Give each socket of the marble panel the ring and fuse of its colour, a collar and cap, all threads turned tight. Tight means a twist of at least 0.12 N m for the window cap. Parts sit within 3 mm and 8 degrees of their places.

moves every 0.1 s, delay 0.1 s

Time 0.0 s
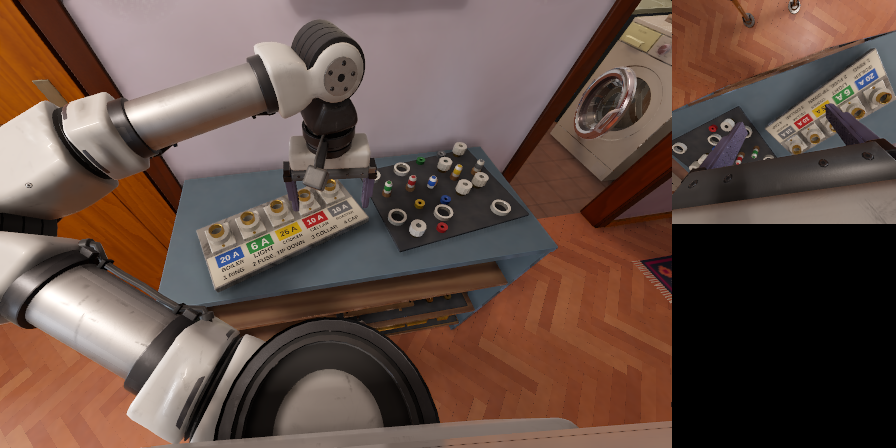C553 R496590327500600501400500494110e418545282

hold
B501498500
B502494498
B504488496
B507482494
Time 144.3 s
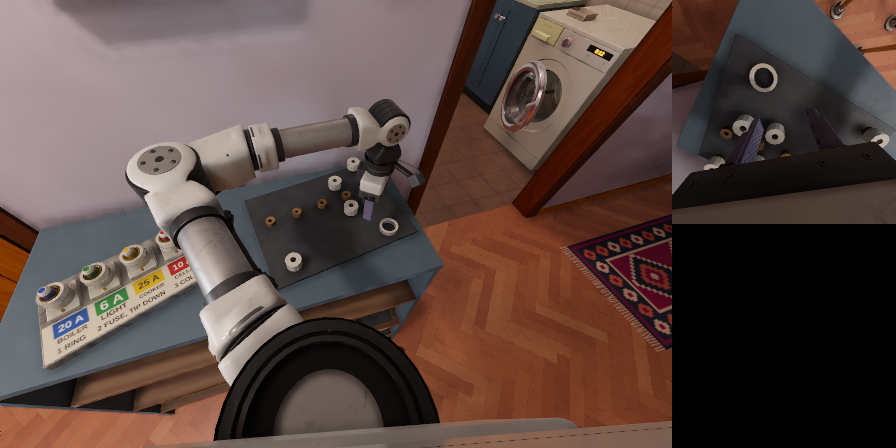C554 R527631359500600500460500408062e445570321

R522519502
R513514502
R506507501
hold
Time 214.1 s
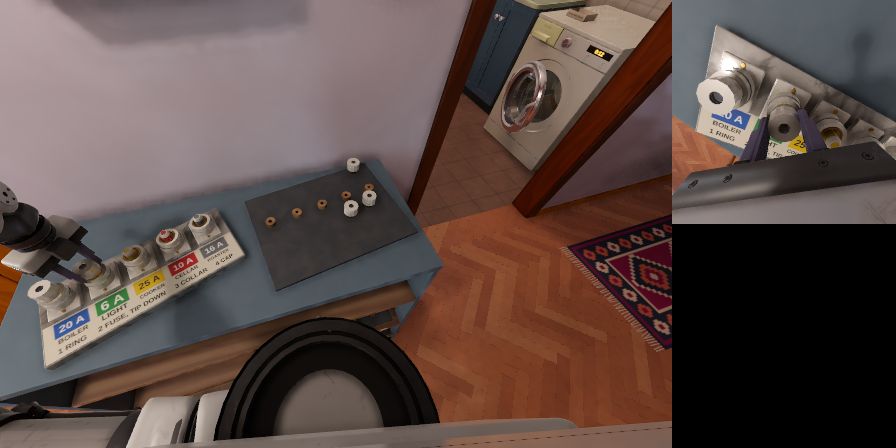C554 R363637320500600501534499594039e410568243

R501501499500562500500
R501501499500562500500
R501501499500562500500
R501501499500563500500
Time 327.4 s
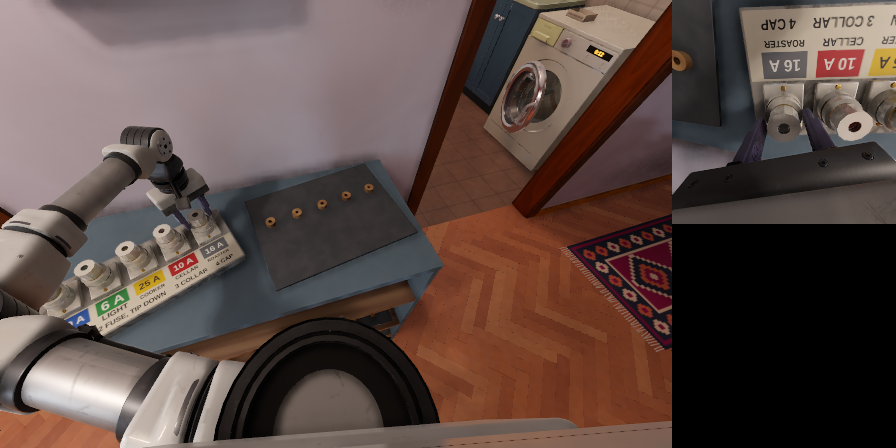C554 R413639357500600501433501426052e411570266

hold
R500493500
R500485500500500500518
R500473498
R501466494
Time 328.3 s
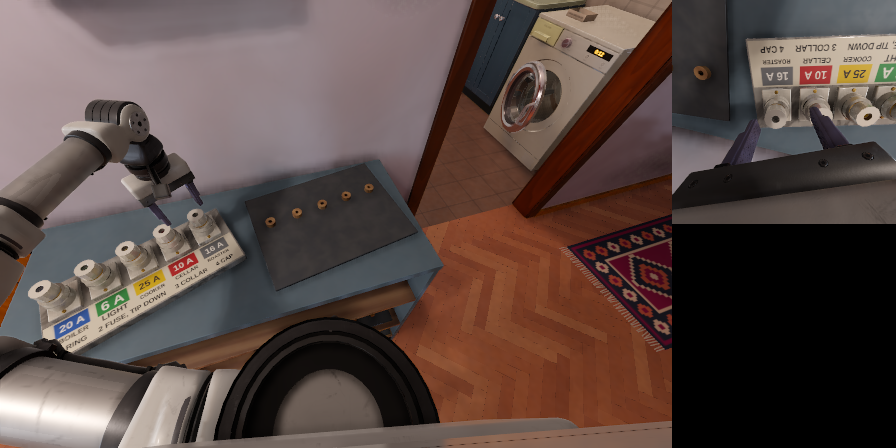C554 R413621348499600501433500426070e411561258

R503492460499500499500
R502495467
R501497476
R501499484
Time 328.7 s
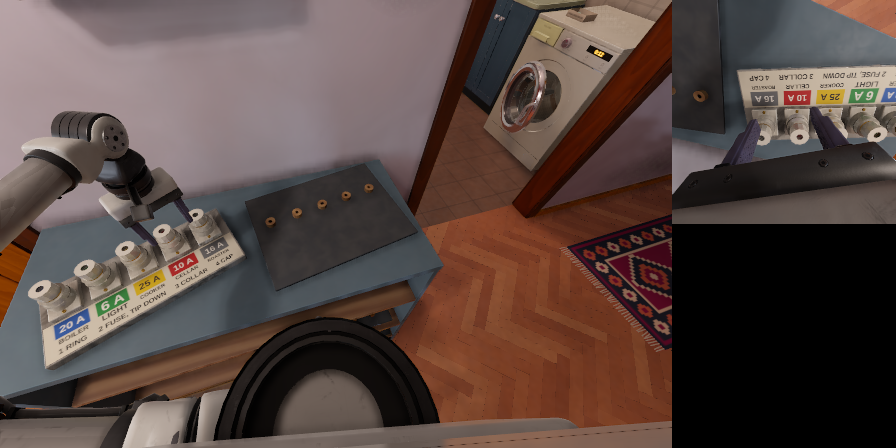C554 R414618332500600500433500426070e411558243

R501499493
hold
R500500500
hold
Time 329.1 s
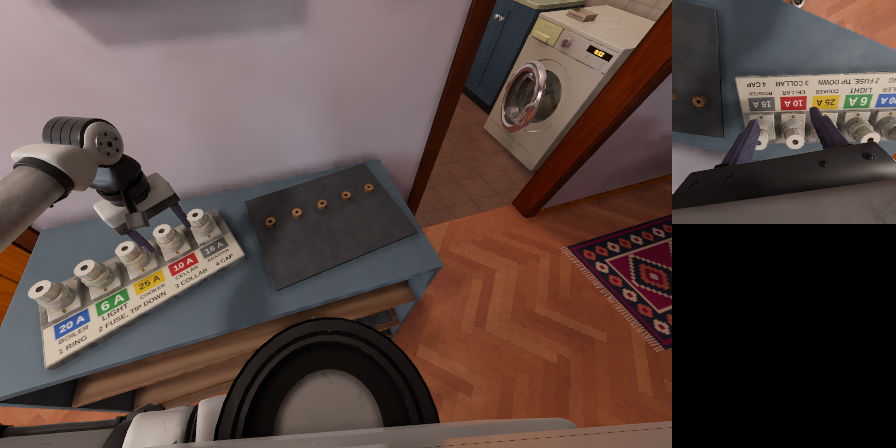C554 R414617330500600500433500426070e412558239

hold
hold
hold
hold
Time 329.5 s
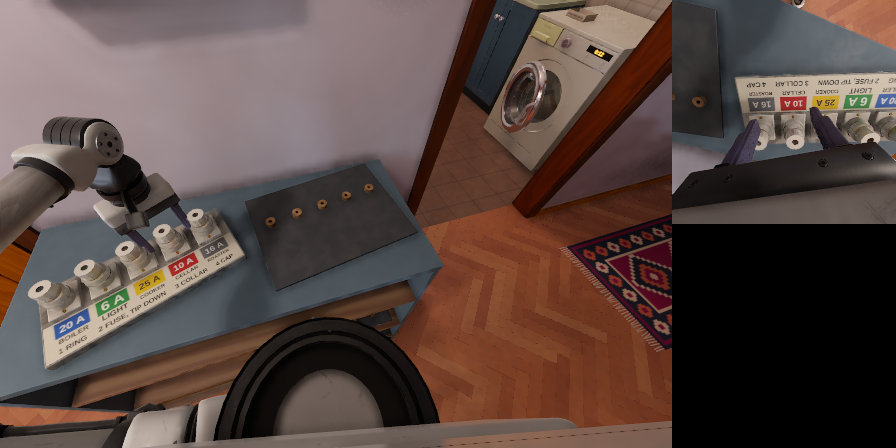C554 R414618329500600500433500426070e412558239

hold
hold
hold
hold
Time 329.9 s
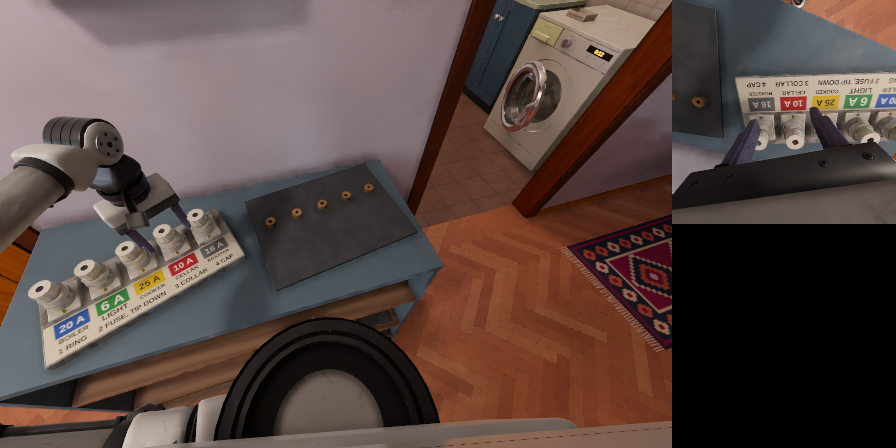C554 R414618329500600500433500426070e412558239

done
